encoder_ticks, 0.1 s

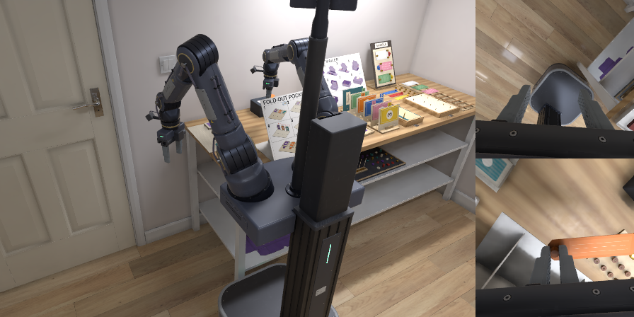R joints -8 52 -31 58 5 70 -58, 614 -302 197, 0 1 -100, 72 -70 0, 11. L joints -12 8 -31 122 -21 46 28, 332 322 202, 0 1 -100, 54 -84 -1, 65. Torso joints 571. Base. Camera -820 709 945, 73 -43 -53, -49 -87 2
1955,2645,1697,2706,2102,2844,1387,11,1914,2136,1700,3441,1806,2575,2372,65,571,0,0,2048

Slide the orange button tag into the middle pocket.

1952,2645,1696,2707,2101,2844,1389,7,1917,2137,1699,3440,1809,2574,2366,65,571,1,37,2047
